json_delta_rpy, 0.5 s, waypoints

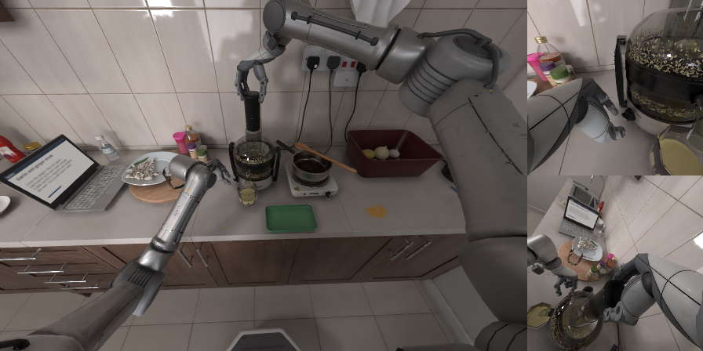R 744 5 390, 2 2 -100, 51 86 3, 47, tips 13 18 134, 25 81 135, 6 83 135, -11 75 131. L 699 123 63, 7 -50 -87, -99 -15 0, 14, tips 15 -29 134, 16 -72 136, 6 -47 80, -11 -44 71. Base. Head -3 43. Camera 140 -4 599, 73 -4 -68, -5 -100 0

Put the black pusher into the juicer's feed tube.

{"right": {"position": {"x": 0.8, "y": 0.5, "z": -41.0}, "grip": 0.31, "thumb": {"thumb_x": -1.0, "thumb_y": 28.0, "thumb_z": -7.0}, "index": {"index_x": -1.9, "index_y": -18.4, "index_z": -4.0}, "middle": {"middle_x": 0.0, "middle_y": -11.3, "middle_z": -3.0}, "ring": {"ring_x": 0.0, "ring_y": -0.3, "ring_z": 0.0}}, "left": {"position": {"x": -0.1, "y": 0.1, "z": 0.1}, "thumb": {"thumb_x": 0.2, "thumb_y": 0.1, "thumb_z": 0.0}, "index": {"index_x": -0.3, "index_y": -0.6, "index_z": 0.1}, "middle": {"middle_x": -0.1, "middle_y": 0.1, "middle_z": 0.5}, "ring": {"ring_x": 0.0, "ring_y": 0.0, "ring_z": 0.6}}, "base": {"forward": 0.0, "left": 0.2, "turn_left": 0.0}}
